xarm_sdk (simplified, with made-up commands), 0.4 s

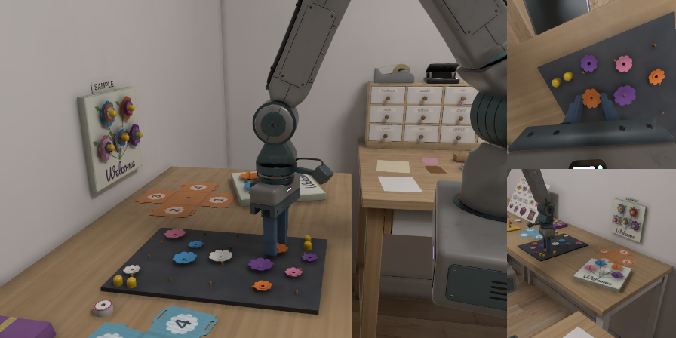R 433 150 826, 1 0 -100, 10 100 1, 33. Base. Camera 199 814 1175, 37 -89 -28, -93 -38 -2
arm.set_servo_cartesian([432.5, 149.5, 826.1, 179.7, 0.4, 174.3])
arm.set_gripper_position(254)
base.move(0.0, 0.0, 0.0)

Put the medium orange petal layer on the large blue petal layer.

arm.set_servo_cartesian([437.2, 139.7, 850.9, 179.7, 0.4, 174.0])
arm.set_gripper_position(253)
